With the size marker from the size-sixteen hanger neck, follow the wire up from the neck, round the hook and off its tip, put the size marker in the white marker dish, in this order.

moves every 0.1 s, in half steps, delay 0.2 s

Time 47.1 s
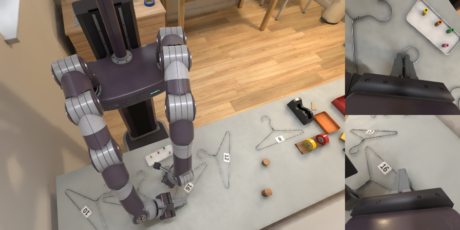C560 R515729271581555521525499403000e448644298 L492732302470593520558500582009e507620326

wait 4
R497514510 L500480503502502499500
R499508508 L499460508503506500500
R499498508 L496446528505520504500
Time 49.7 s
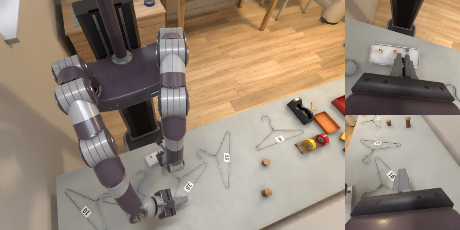C560 R515712272580557521526500403000e449624297 L489727330478585549591500542009e502614328

L500508500
L501504502
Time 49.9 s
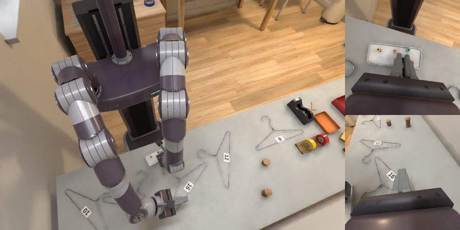C560 R515712272580557521526500403000e449624297 L489730330478584549591500542009e502616328

L500502503
R501498502
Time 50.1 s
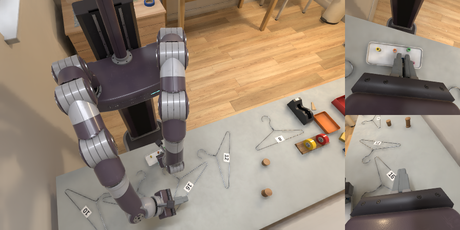C560 R515712272580557521526500403000e449624297 L489730330478585549591500542009e502617328

hold
hold
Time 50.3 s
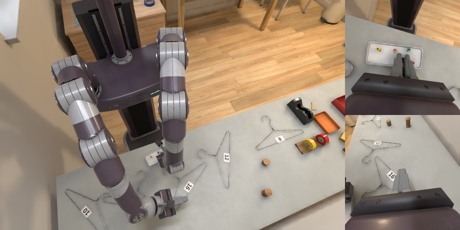C560 R515711272580557521526500403000e449624297 L489731330478585548591500542009e502617328

hold
R498498501500500500540 L500502503500500500506
R498498501500500500540
R500498503500500500540
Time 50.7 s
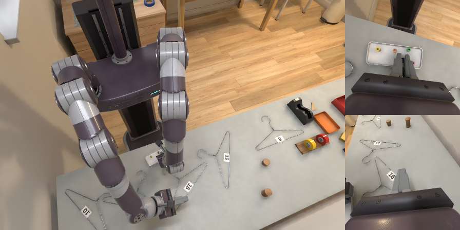C560 R515711272580557521526500403000e449624297 L489731330478585548591500542009e502617328

R500498503500500500529
hold
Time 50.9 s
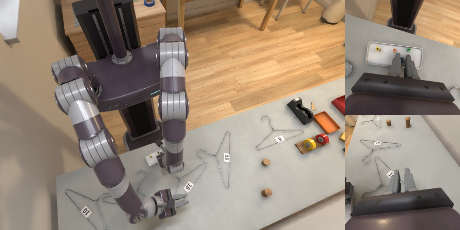C560 R515712272580557521526500403031e449624297 L489731330478584549591500542015e502618328

hold
hold
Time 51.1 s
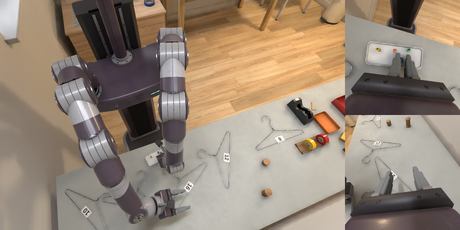C560 R515711272580557521526500403060e449624297 L489731330478585549591500542015e502618328

L501492502
L501484502
L500470503499500498500
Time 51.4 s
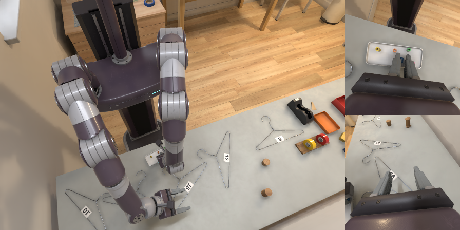C560 R515712272580557521526500403060e449624297 L489731330478585548591500542015e502618328

L500454503496500498500
L501436504489500496500
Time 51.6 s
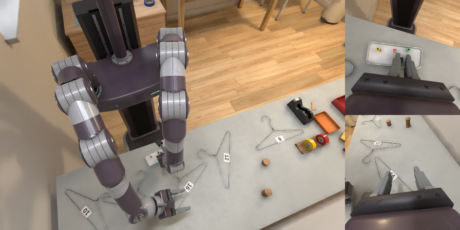C560 R515712272580557521526500403060e449624297 L489729330478585548591500542015e502616328

L502426506485500494500
L503422510484500492500
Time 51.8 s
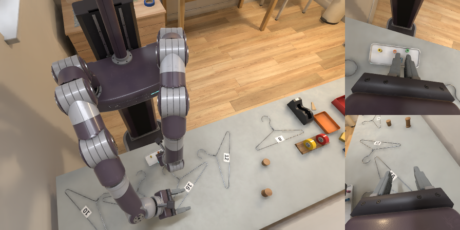C560 R515712272580557521526500403060e449624297 L489725330478586547591500542015e502611328

L502424513487500492500
L502440513491500494500
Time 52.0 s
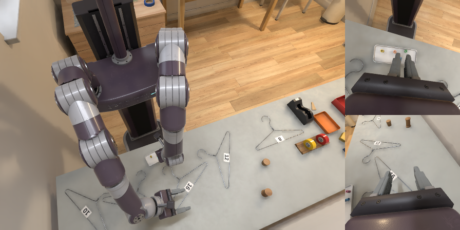C560 R515712272580557521526500403060e449624297 L489717330480589542591500542015e501601331

R501498502 L502462509495500496500
L502482506
